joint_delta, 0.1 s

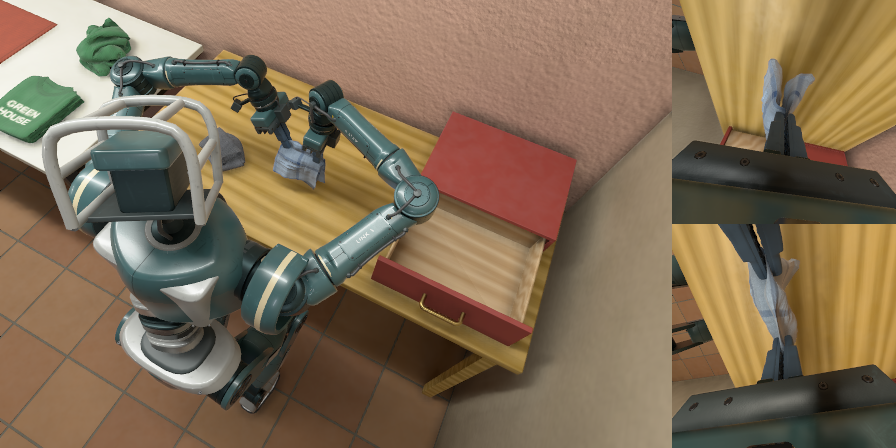R joints 110 31 -91 99 -69 93 -24, 431 -87 967, -1 7 -100, 100 5 -1, 3. L joints 101 30 -82 101 109 -78 -14, 431 7 970, 1 -41 -91, 100 5 -2, 3. Torso joints 266. Base. Camera -179 -403 1801, 47 19 -86, 46 -89 6

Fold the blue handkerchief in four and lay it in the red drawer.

R528463523397524561415499 L541476521428531457507503 B500500500
